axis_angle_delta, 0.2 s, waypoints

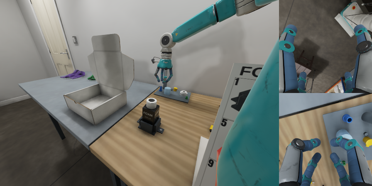R 423 -562 114, 2 2 -100, -73 -68 -3, 31, tips 0 -22 123, 22 0 123, 0 23 123, -22 0 123. L 358 328 378, 0 0 -100, 0 -100 0, 126, tips 0 73 123, 73 0 123, 0 -73 123, -73 0 123. Base. Head -46 26. Camera 141 -66 293, 63 -65 -43, -72 -70 0

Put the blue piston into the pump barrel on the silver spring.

right position: 1.6 -3.9 -1.7; rotation: -0.05 0.05 -1.00 7.5; gripper: 3.2; thumb: 0.0 0.1 0.0; index: 0.0 0.0 0.0; middle: 0.0 0.0 0.0; ring: 0.0 0.0 0.0
left position: 0.0 -0.1 0.0; rotation: 0.80 0.11 0.59 0.2
base: 0.0 0.0 0.0
